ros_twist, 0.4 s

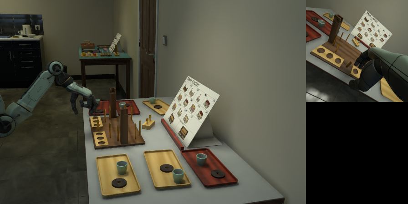R 543 35 138, 0 1 -100, 93 -38 0, 54, tips 20 20 148, 31 93 149, 8 93 150, -13 48 78. Base. Camera 20 -1316 648, 55 78 -31, 82 -57 2

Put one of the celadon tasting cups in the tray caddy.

twist: {linear: {x: -0.043, y: -0.265, z: -0.021}, angular: {x: 0.00, y: 0.00, z: -0.28}}
gripper: {position: 0.058}
thumb: {thumb_x: 0.000, thumb_y: 0.000, thumb_z: 0.000}
index: {index_x: 0.000, index_y: 0.000, index_z: 0.000}
middle: {middle_x: 0.000, middle_y: 0.000, middle_z: 0.000}
ring: {ring_x: 0.000, ring_y: 0.000, ring_z: 0.000}
cmd_vel: {linear: {x: 0.000, y: 0.000}, angular: {z: 0.000}}
